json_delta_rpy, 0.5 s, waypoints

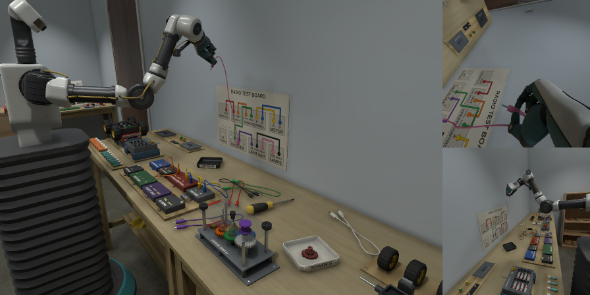R 673 -303 482, 70 -16 -70, 28 96 7, 1, tips 18 35 106, 19 56 107, 6 46 63, -10 43 56, -22 42 50. Base. Camera -56 -1396 533, 54 79 -31, 82 -57 -3

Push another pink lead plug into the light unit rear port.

{"arm": {"position": {"x": -0.8, "y": 0.1, "z": 0.5}, "grip": 0.00, "thumb": {"thumb_x": 1.2, "thumb_y": 11.1, "thumb_z": -5.2}, "index": {"index_x": 1.9, "index_y": -9.9, "index_z": -6.0}, "middle": {"middle_x": 0.0, "middle_y": 0.0, "middle_z": 0.1}, "ring": {"ring_x": -0.1, "ring_y": 0.0, "ring_z": 0.1}, "little": {"little_x": 0.5, "little_y": -0.4, "little_z": 0.2}}, "base": {"forward": -8.0, "left": -39.4, "turn_left": 0.1}}
